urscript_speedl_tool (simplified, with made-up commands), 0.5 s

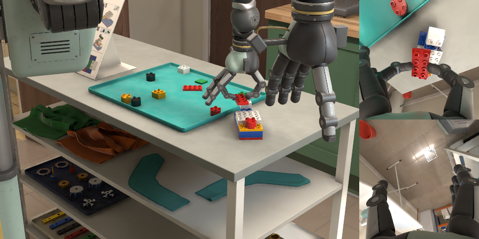R 189 357 838, 0 100 0, -29 0 96, 126, tips 0 -75 145, 23 74 147, 0 74 147, -23 74 147. L 163 614 1531, -3 100 0, 99 3 13, 25, tips 0 24 129, 23 -94 136, 0 -19 131, -23 -94 136. Base. Camera 702, 0 40 92, 100 1 0

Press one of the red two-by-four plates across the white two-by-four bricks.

right: speedl(in_tool([0.000, 0.000, 0.000, 0.00, 0.00, 0.00]), a=5)
right: rq_move(0)
right: set_thumb([0.000, 0.000, 0.000])
right: set_index([0.000, 0.000, 0.000])
right: set_middle([0.000, 0.000, 0.000])
right: set_ring([0.000, 0.000, 0.000])
left: speedl(in_tool([-0.031, 0.064, 0.044, -0.01, 0.00, 0.17]), a=5)
left: rq_move(209)
left: set_thumb([0.000, 0.000, 0.000])
left: set_index([0.000, -0.005, -0.003])
left: set_middle([0.000, -0.002, 0.002])
left: set_ring([0.000, -0.006, -0.004])
set_base([0.000, 0.000, 0.000])
